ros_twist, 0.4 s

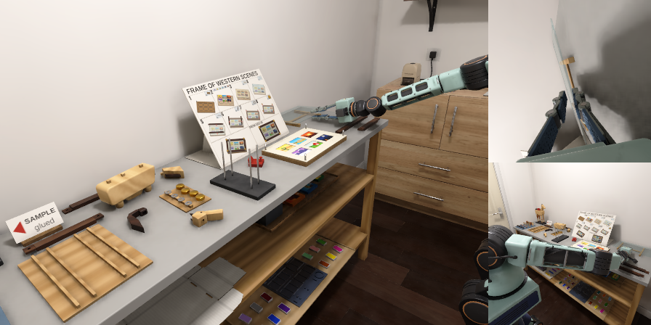R 891 -194 36, 97 1 -25, -25 0 -97, 16. Base. Camera 126 1099 477, 63 -65 -41, -74 -67 -6

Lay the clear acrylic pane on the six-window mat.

twist: {linear: {x: 0.006, y: 0.000, z: 0.021}, angular: {x: 0.01, y: -0.23, z: -0.01}}
gripper: {position: 0.016}
cmd_vel: {linear: {x: 0.000, y: 0.000}, angular: {z: 0.000}}
